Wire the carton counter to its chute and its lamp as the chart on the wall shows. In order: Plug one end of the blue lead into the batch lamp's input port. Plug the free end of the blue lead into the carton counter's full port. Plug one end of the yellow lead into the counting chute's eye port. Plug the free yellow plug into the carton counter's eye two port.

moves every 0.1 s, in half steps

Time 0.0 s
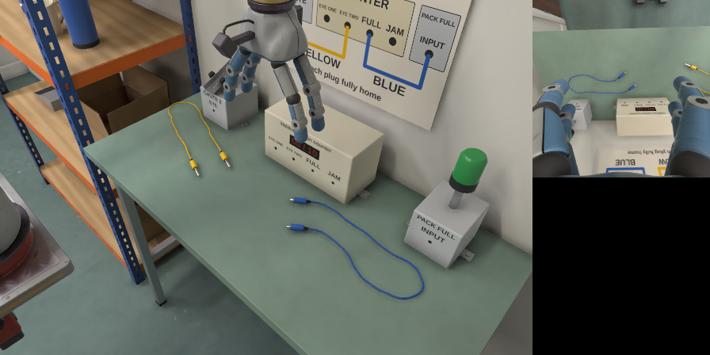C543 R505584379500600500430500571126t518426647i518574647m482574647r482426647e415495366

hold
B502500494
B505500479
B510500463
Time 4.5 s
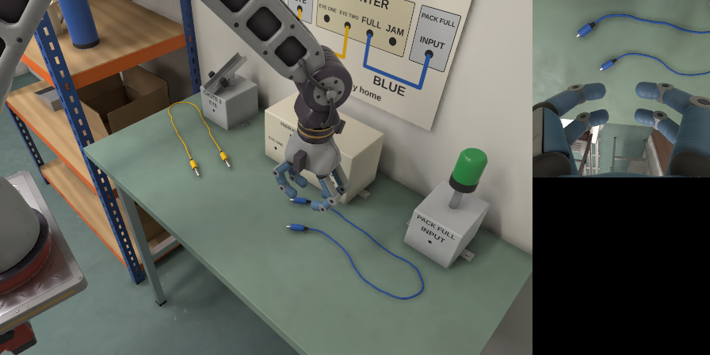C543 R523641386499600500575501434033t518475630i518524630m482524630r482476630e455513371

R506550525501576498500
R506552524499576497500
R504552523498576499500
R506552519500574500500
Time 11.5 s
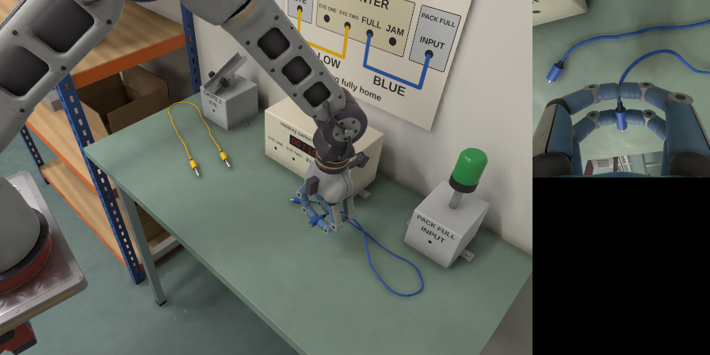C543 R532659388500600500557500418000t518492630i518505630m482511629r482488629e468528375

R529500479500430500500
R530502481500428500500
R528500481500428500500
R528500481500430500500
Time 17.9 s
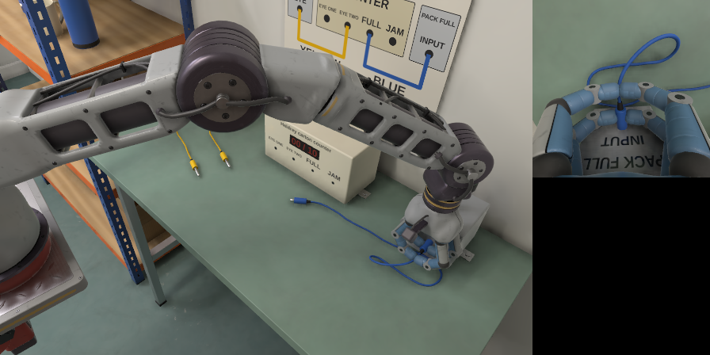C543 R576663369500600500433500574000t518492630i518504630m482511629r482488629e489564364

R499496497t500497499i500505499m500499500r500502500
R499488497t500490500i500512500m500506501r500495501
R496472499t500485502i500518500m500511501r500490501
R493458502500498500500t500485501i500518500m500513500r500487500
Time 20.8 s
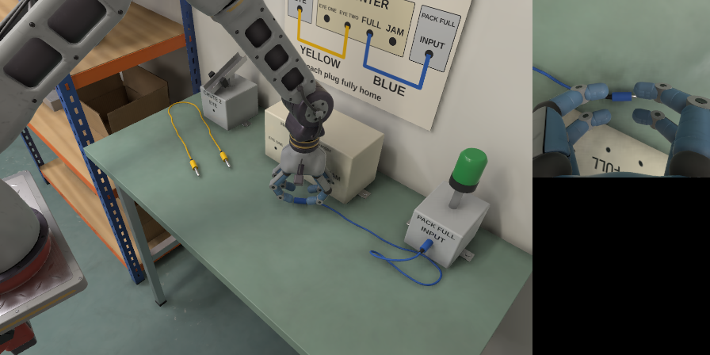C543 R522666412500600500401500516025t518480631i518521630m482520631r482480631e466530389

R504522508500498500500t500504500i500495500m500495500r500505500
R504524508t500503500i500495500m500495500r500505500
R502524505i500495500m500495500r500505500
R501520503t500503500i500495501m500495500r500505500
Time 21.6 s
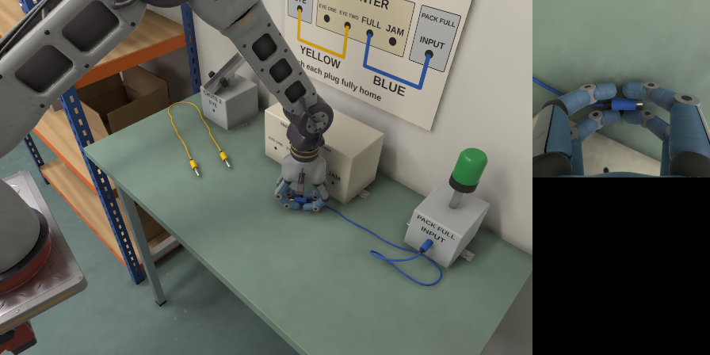C543 R523673413500600500401500516005t518488631i518509631m482509631r482491631e469535391

R500498494500524500500t500505500i500495500m500495500r500505500
R499500491500542500500t500505500i500496500m500496500
R496500488500562500500t500505500i500497500
R495500490500578500500t500501499i500497499m500496498r500504498
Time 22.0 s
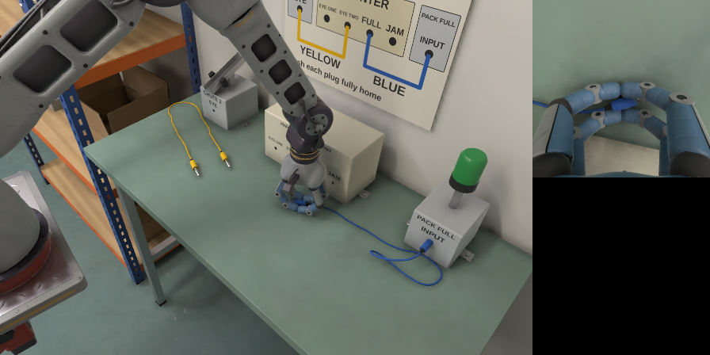C543 R522672411500600500413500550000t518493632i518506632m482506632r482493632e469535390

R493500489500586500500t500506495i500489493m500489493r500512493
R493502491500586500500t500511491i500482487m500482487r500519487
R492500493500586500500t500515489i500478483m500477483r500523482
R493500495500586500500
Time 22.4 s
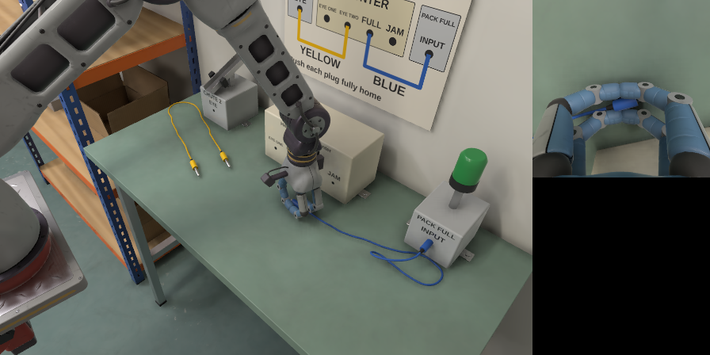C543 R521672410500600500460500592000t518494630i518504630m482505630r482495631e469534389

R495500496500582500500r500522483
R499500497500572500500t501513490
R500500500500550500500
R500500500500526500500t500513491i500480485m500479484
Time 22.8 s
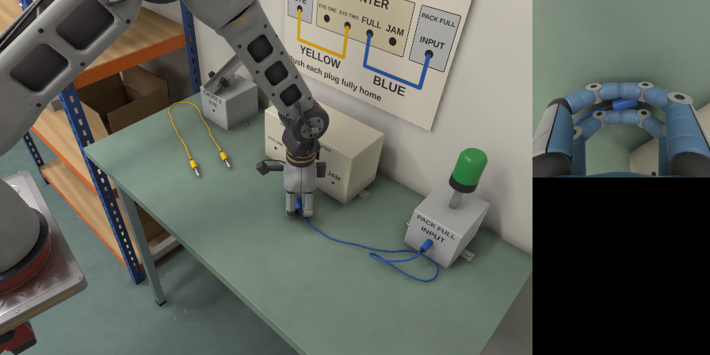C543 R521672409500600500504500600000t519494630i518504630m482505630r482495631e469533389

R500494500500510500500t500506495i500489491m500487490r500513490
R500486500t500492499i500507498m500505497r500495497
R500472500t500484501i500520501m500518500r500481500
R500462500t500483502i500521502m500519501r500481501
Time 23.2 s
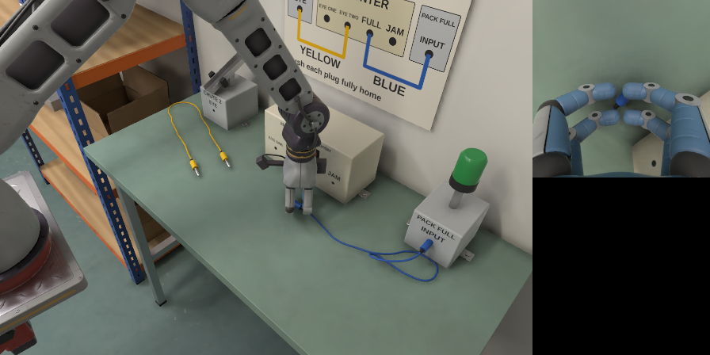C543 R521668409501600500506500600015t519483630i518514629m482514629r482486630e467531388

R501468498500492500500t500488502r500485502
R501482498500480500500m500507501
R499492497500462500500
R499496496500446500500t500500499
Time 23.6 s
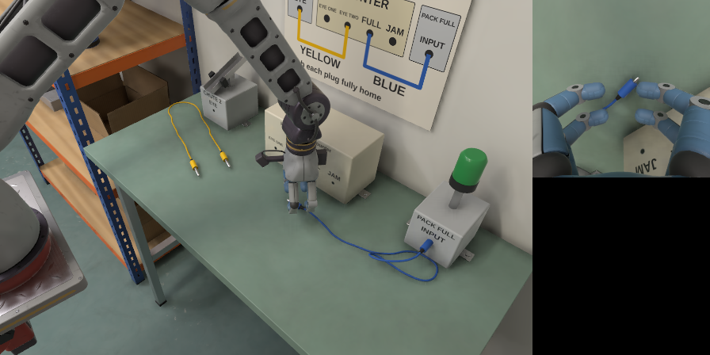C543 R520665409501600500486500599034t519475631i518525631m482525631r482475631e465528387

R500500494499438502500
R501500492499434502500
R501500492500432500500
R501500492500430500500
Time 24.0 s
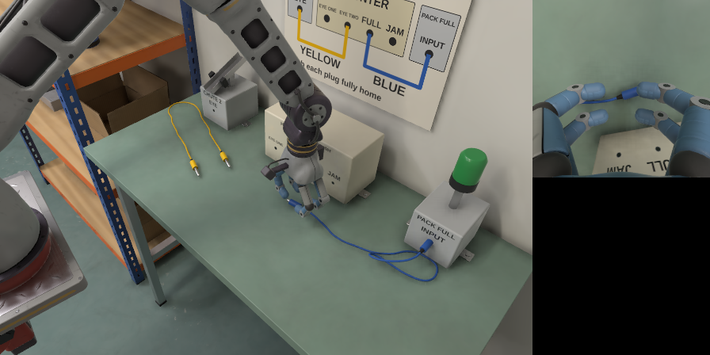C543 R521664407500600500441500581034t519475630i518525631m482525631r482475631e465528386

R499500491500430500500
R499500491500432500500
R501500492500432500500
R500500494500430500500
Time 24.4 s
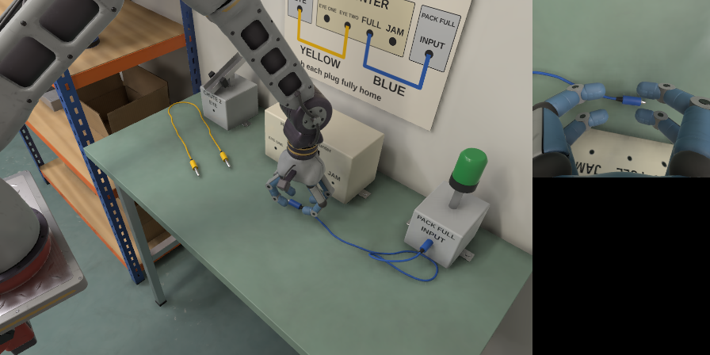C543 R521665405500600500409500541034t519475630i518525631m482525631r482475631e465528385

R500502494500432500500
R499502496500436500500
R499504497500446500500
R499502497500460500500
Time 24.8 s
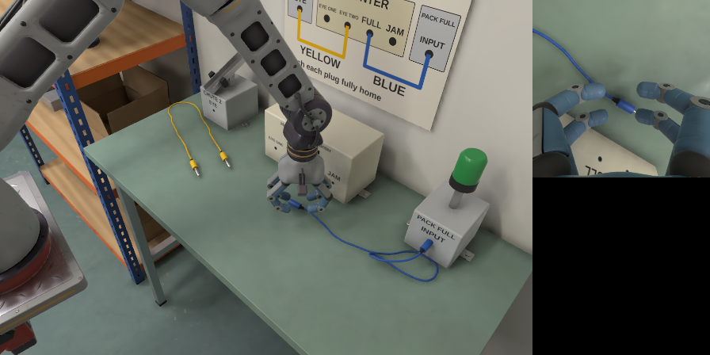C543 R520665404500600500400500499034t519475630i518525631m482525631r482475631e466528385

R501502498500478500500
hold
hold
R501502503500498500500t500498501i500501500m500502500r500498500
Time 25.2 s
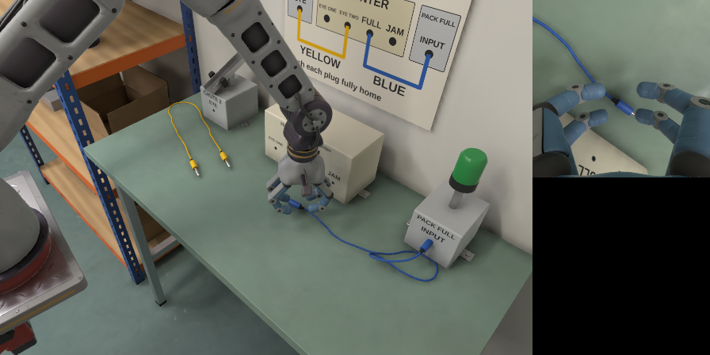C543 R521665404500600500400500493034t519475630i518525631m482525631r482475631e466528385

R502504505500496500500t500495501i500505500m500505500r500495500
R505506508500496500500t500492502i500508502m500508502r500492502
R507506511500494500500t500490506i500510506m500510506r500490506
R507510511500494500500t500493506i500509507m500509507r500491507
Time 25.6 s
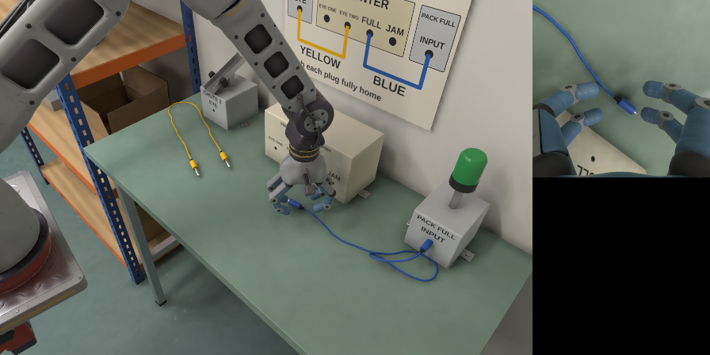C543 R522666406500600500401500488053t519465635i518534635m482534635r482466635e467530386

R507512511500494500500
R505516508t500499502
R504516506500496500500t500498501i500500501
R501516503t500499501m500500501
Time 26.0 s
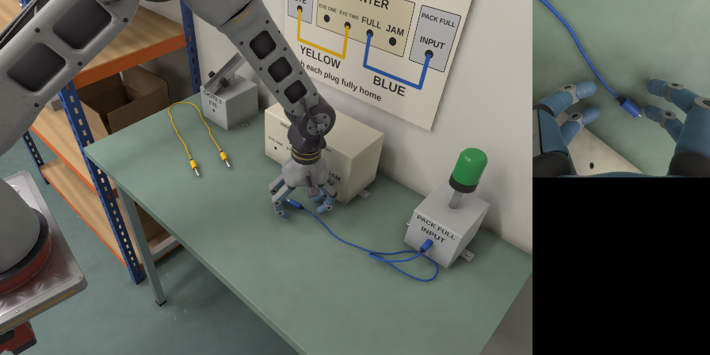C543 R523670408500600500401500485059t519463638i518538638m482538638r482462638e468532387

R500514500t500500499
R500510500t500499500
R500508500t500501499i500498498m500498498r500502498
R498510499t500503497i500498500m500498500r500502500
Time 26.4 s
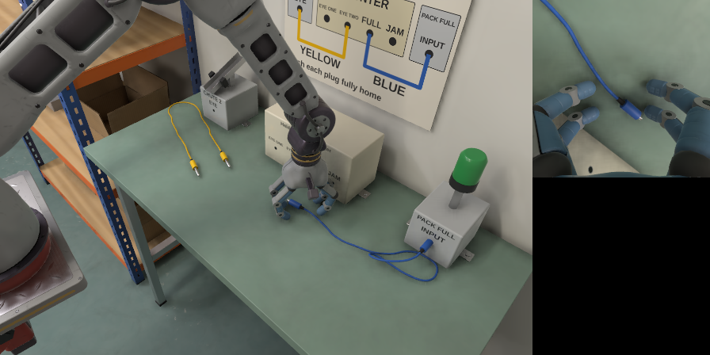C543 R523671408500600500401500485058t519463637i518537637m482538637r482463637e469533388

R496510501t500507498i500489498m500489498r500511498
R494512500t500514497i500480495m500479495r500520495
R494514500t500514497i500478494m500478494r500522494
R494510500t500512495i500481492m500481492r500518492
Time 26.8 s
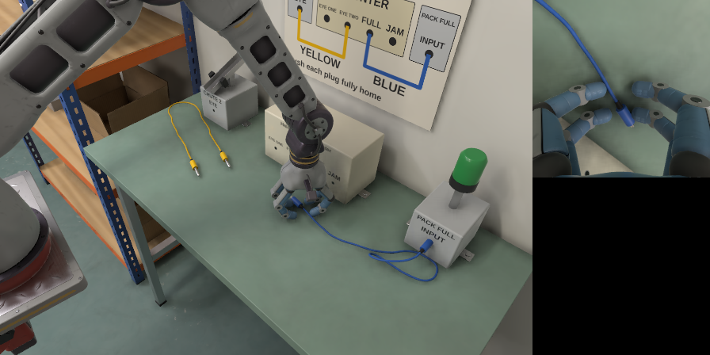C543 R522672408500600500401500485028t519476633i518520633m482520633r482480633e469534388

R492506499t500513490i500482485m500482485r500518485
R494504500t500514491i500486488m500485488r500515488
R494500500t500501502i500507504m500504503r500496503
R494500500t500493506i500514509m500507505r500492506
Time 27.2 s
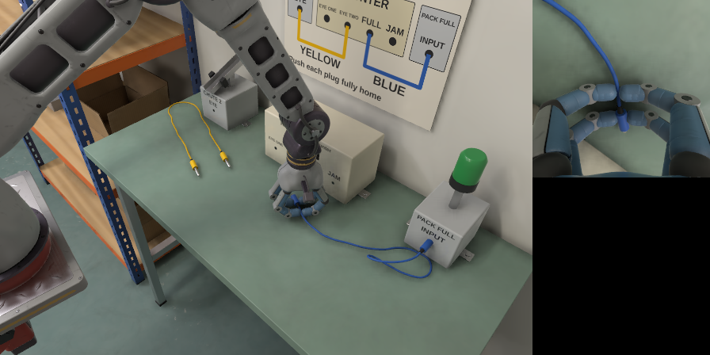C543 R521673408500600500401500485002t519488626i518506623m482513627r482488627e469534388

R494498498t500491506i500516509m500508505r500491506
R498500499t500496502i500507503m500505502r500495502
R500500500t500499500i500501500m500501500
Rt500505499i500497499m500497499r500502499
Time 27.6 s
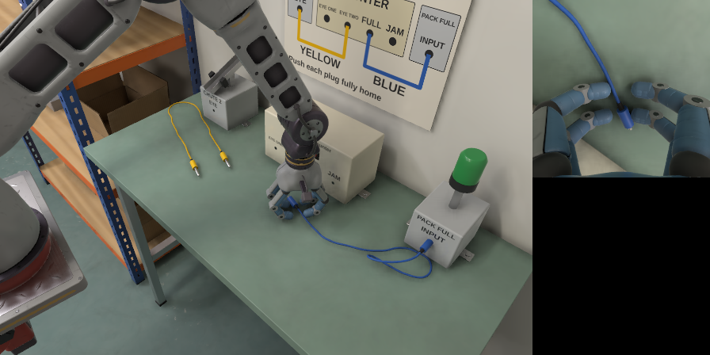C543 R520673408500600500401500485022t519481631i518519631m482519631r482481631e469533388

Rt500507499i500494499m500494499r500506499
hold
Ri500495500m500495500r500505500
Rt500502500i500495500m500495500r500505500
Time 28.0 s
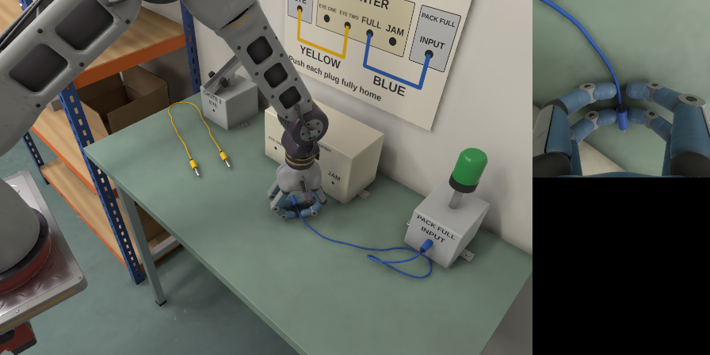C543 R520673408500600500401500485009t519488631i518513631m482514631r482486631e469533388

Rt500502500i500495500m500500499r500502500
Rt500503500i500495500m500500499r500500499
Rt500504500i500495500r500499499
Rt500504500i500495500
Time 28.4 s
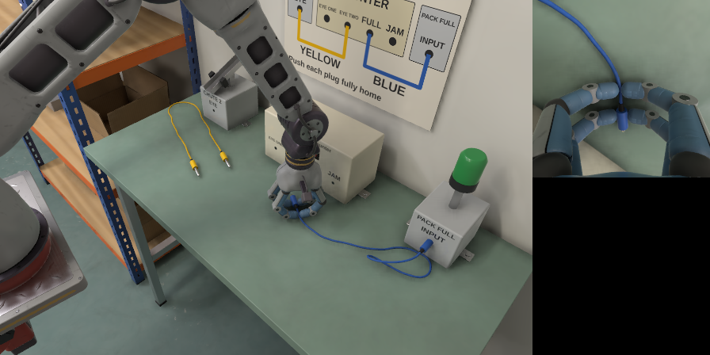C543 R520673408500600500401500485001t519491631i518508631m482515631r482486630e469533388

Rt500504500i500495500
Rt500505499i500494499
Rt500500499i500494499
Rt500505496i500491494m500492496r500508496
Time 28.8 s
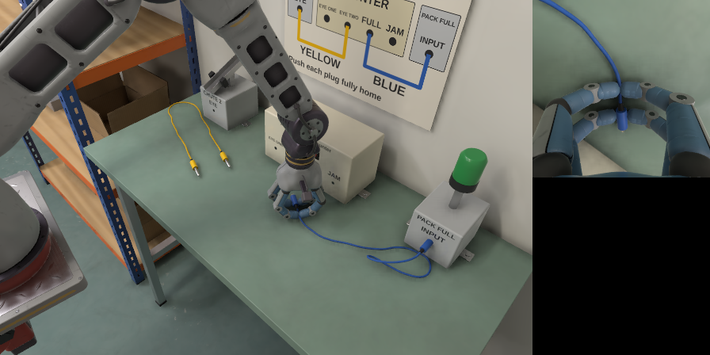C543 R520673408500600500401500485000t519491632i518506632m482514630r482486630e469533388

Rt500511492i500483488m500484491r500516491
R500502500t500516488i500478482m500479486r500522486
Rm500480487r500520487
Ri500479484
hold
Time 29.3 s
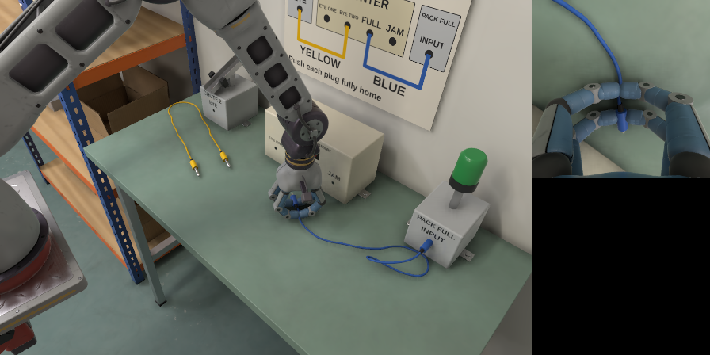C543 R520673408500600500401500485000t519493630i518505630m482512629r482488629e469533388

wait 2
R500494500
R500482500
R500460500500504500500
R501442503500508500500
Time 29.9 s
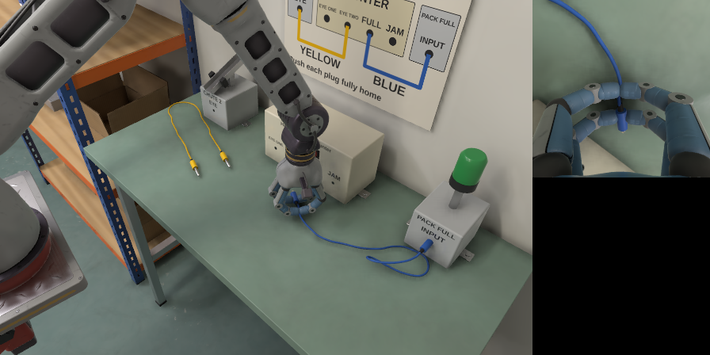C543 R520669408500600500401500486000t519493630i518505630m482512629r482488629e467531387

R499442508500524500500
R496452516500542500500
R496472524500558500500
R495490530500568500500
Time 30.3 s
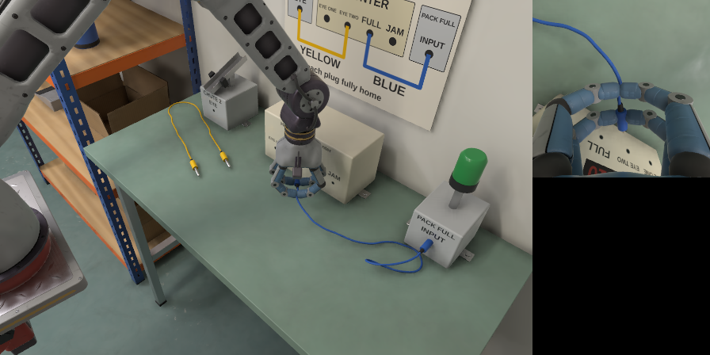C543 R519659411500600500401500514000t519493630i518504630m482512629r482488629e462525387

R495506530500572500500
R496512528500570500500
R497520520502562501500
R497522514502548501500
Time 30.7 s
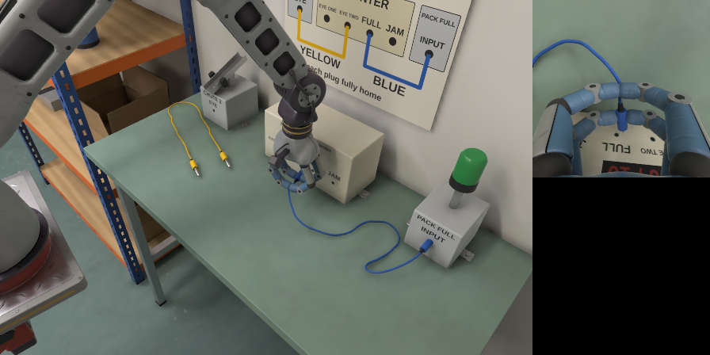C543 R519661417500600500420500560000t519493630i518504630m482512629r482488629e462527391

R498516506500530500500
R499508502500514500500
hold
Rt499514491
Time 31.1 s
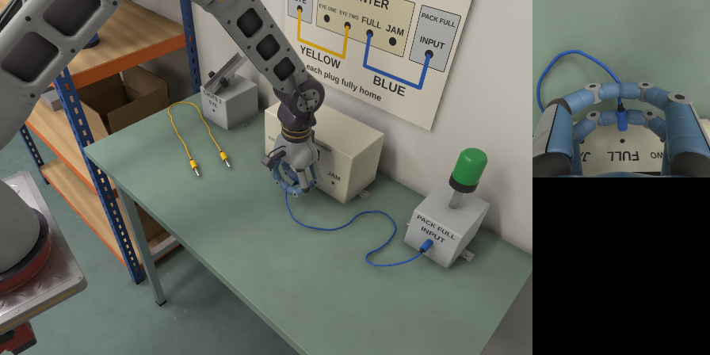C543 R518663417500600500430500571000t519493630i518504630m482512629r482488629e463528392

R500500500
hold
Rr500520488
hold
hold
Rm500480488
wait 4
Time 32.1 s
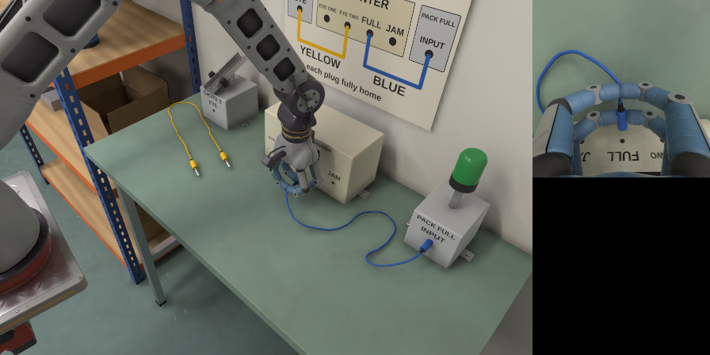C543 R518663417500600501430500571000t518494630i518504630m482512629r482488629e463528392

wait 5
R503502503500504500500
R505502508500508500500
R509502512500508500500
R510500512500506500500
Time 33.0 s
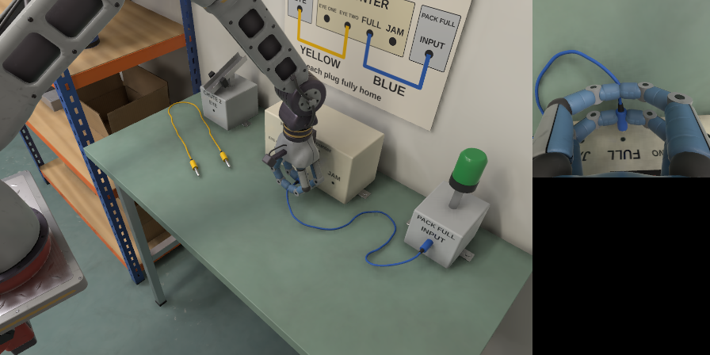C543 R519664418500600501432500573000t518494630i518504630m482512629r482488629e464529393

R509500510500504500500
R508500507
R508500507
R508500507
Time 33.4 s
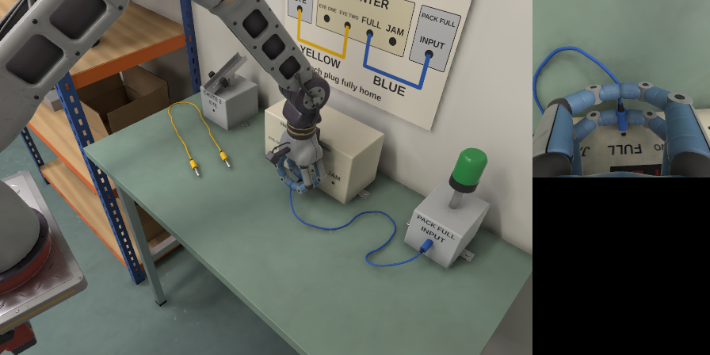C543 R521664420500600500434500575000t518494630i518504630m482512629r482488629e464531393

R506500507
R506500507
R508500507
R509500510
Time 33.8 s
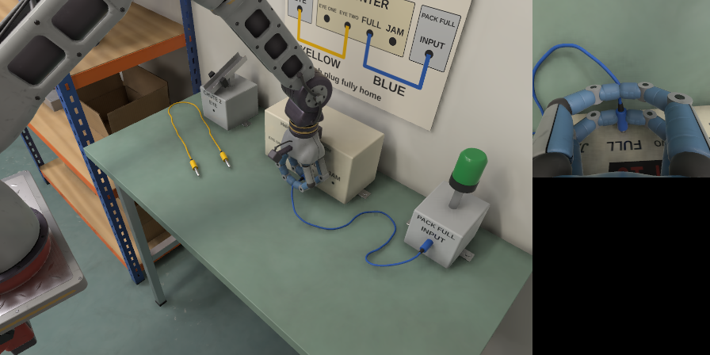C543 R522664422500600500434500575000t518494630i518504630m482512629r482488629e465531394

R509500510
R511500510
R513500511
R513500511
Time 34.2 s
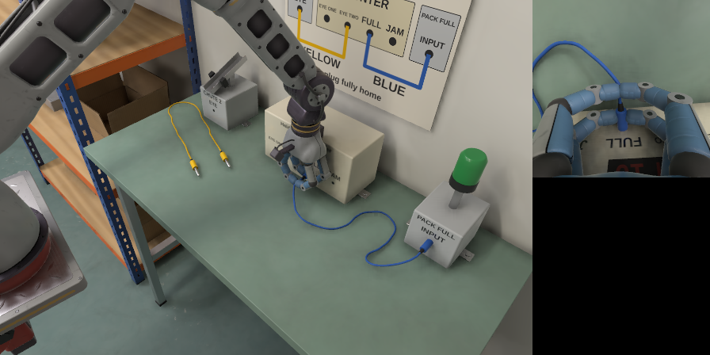C543 R523664423500600501434500575000t518494630i518504630m482512629r482488629e465532394

hold
hold
R507500505
R504500501
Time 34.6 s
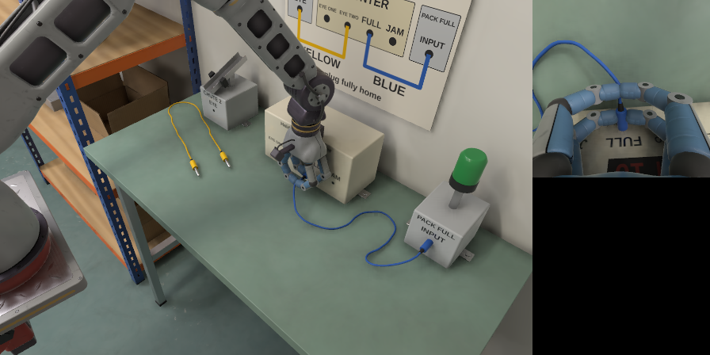C543 R523664423500600501434500575000t518494630i518504630m482512629r482488629e465532394

R500500500
R497500497
hold
hold
R498502499i500480485
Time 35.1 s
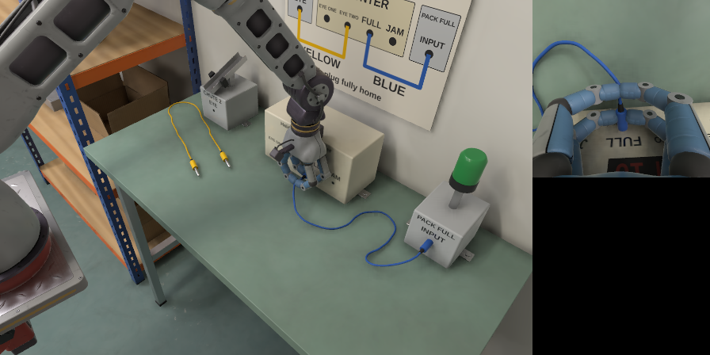C543 R523664423500600501434500575000t518494630i518504630m482512629r482488629e465532394

Rt501509493i500485489m500484491r500516491
R499496497t501500498i500499497m500494498r500506498
R497488497t500489502i500512501m500505501r500495501
R493472495500502500500t500485502i500518501m500510501r500490501
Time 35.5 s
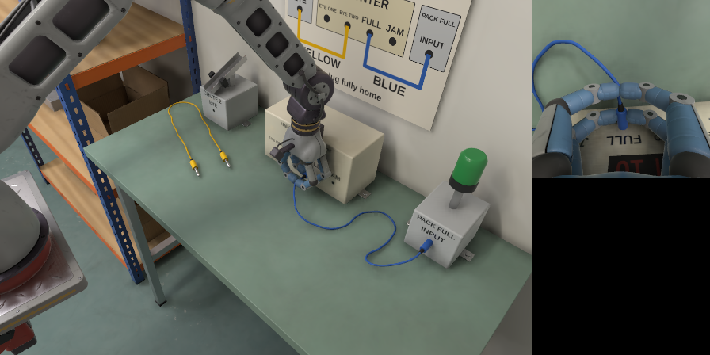C543 R523663422500600501434500575000t519490630i518506629m482513630r482487630e465531394

R485458495500508500500t500481501i500523501m500514500r500486500
R474458501500524500500t500488500i500514500m500511500
R460468511499542502500t500496500i500506500m500505500r500495500
R444482524499556502500t500501500
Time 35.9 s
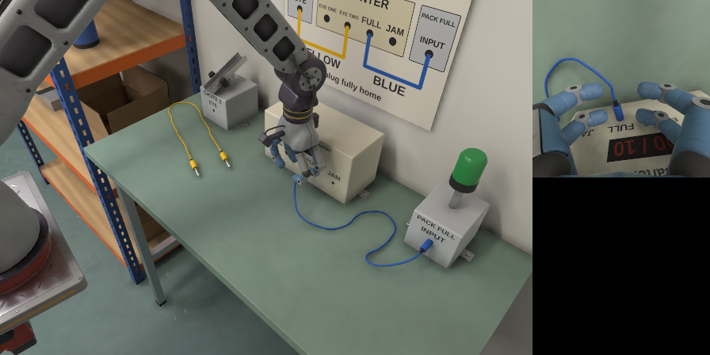C543 R518655423500600501448500585037t518473631i518526630m482526630r482474630e459524393

R432494535500566500500t500502499
R420500545500570500500
R416500550500570500500i500499500
R416500555500570500500
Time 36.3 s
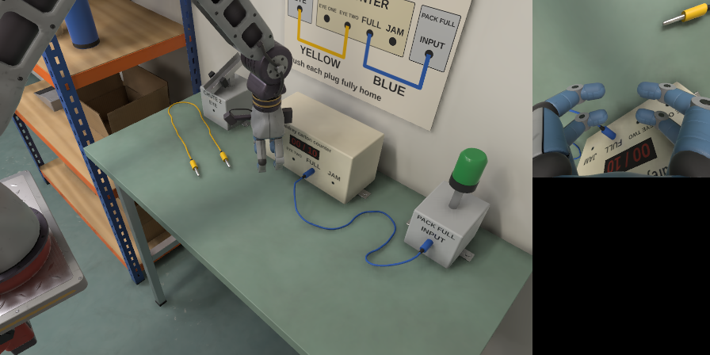C543 R502654432501600500495500600035t518475630i518526630m482525630r482475630e450519398

R418500555499570502500
R422500557499570502500
R425500560500570500500
R427500561500570500500
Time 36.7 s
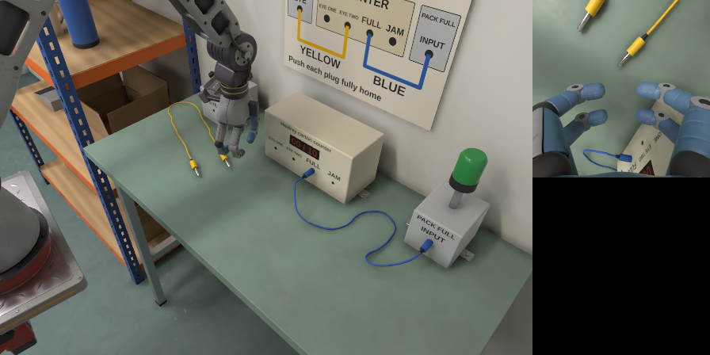C543 R485654444501600499545500589034t518475630i518525630m482525630r482475630e441517406

R434504559502570501500
R450518550502570501500
R467532543500566500500
R488544534500554500500
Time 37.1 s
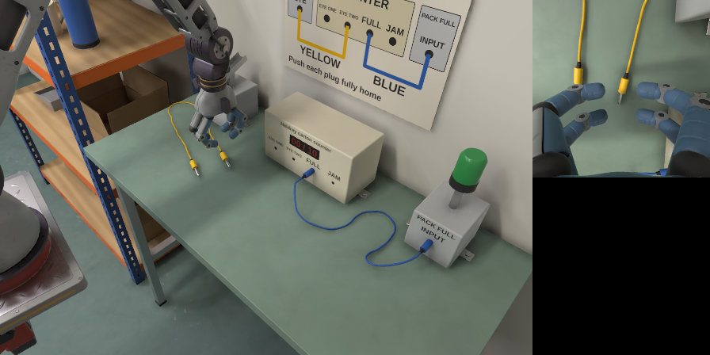C543 R474657455501600499583500556034t518475630i518525630m482525630r482475630e436519413

R501548522502540501500
R505536510502524501500
R502520505
R501508503
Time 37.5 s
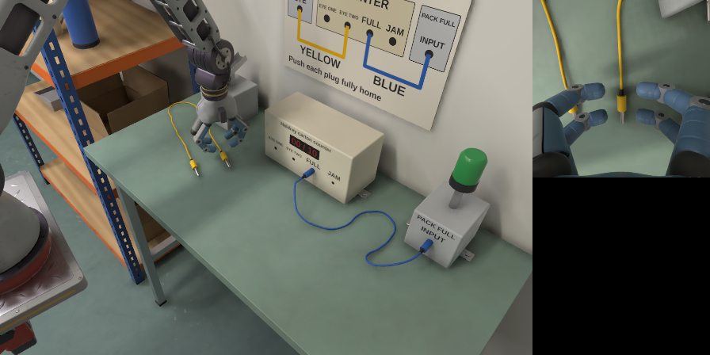C543 R474665458500600500592500539034t518475630i518525630m482525630r482475630e439524418

hold
hold
hold
R500508500t500503500i500497500m500497500r500503500
R498518499t500501499i500498499m500497499r500503499
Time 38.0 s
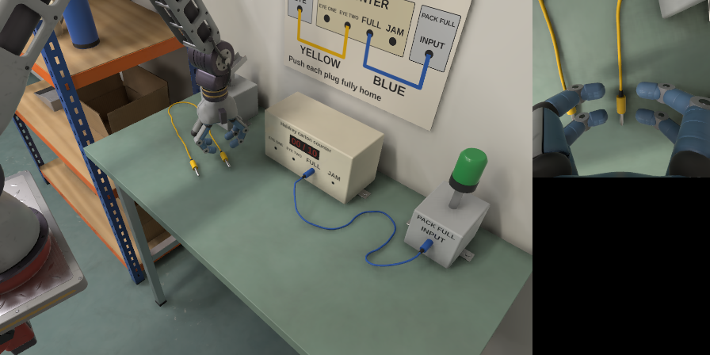C543 R474666459500600500592500539033t518476630i518524630m482525630r482475630e439525418

R497524501t500506498i500491497m500491497r500509497
R497526501t500501500i500498500m500498500r500502500
R497524501t500501500i500497500m500497500r500503500
R500518500t500504499i500493498m500493498r500507498
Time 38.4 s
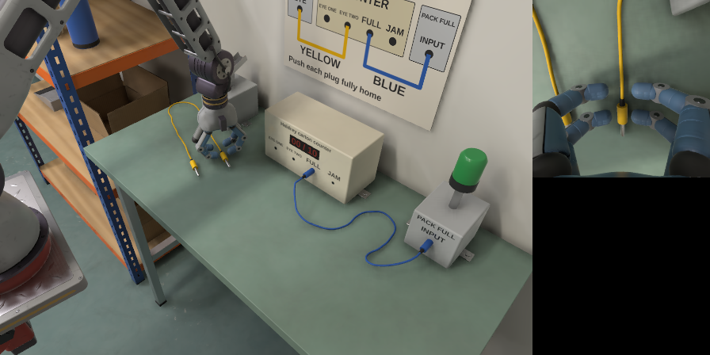C543 R473671459500600500592500539024t518479630i518519629m482520629r482480629e441528421

R500512500t500501501i500499501m500498501r500502501
Rt500503502i500497502m500497502r500503502
R500502500t500503501i500498502m500497502r500503502
R500502500t500504500i500496501
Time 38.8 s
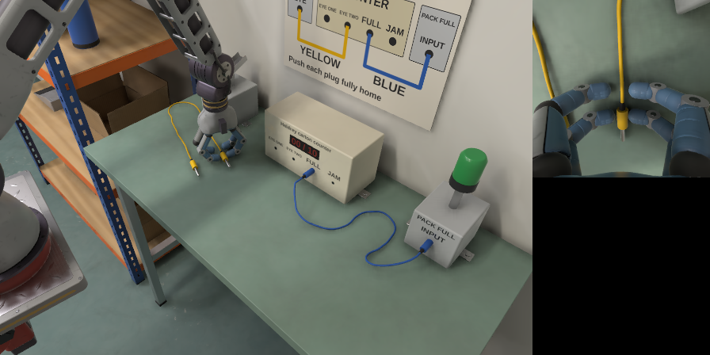C543 R473673459500600500592500539018t518482631i518516630m482516631r482485631e442529421

Rt500505500i500495500m500495500r500505500
Rt500504500i500495500m500499500r500501500
Rt500504500i500495500
Rt500504500i500495500m500500499r500500499
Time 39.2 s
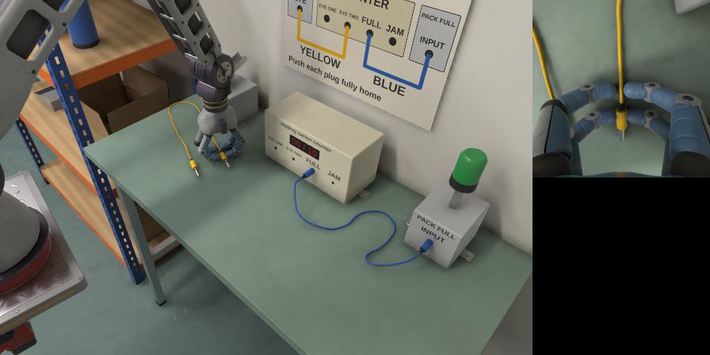C543 R473673459500600500592500539008t518487631i518511630m482514631r482487631e442530421

Rt500504500i500495500
Rt500504500i500495500
Rt500504500i500495500
Rt500504500i500494500
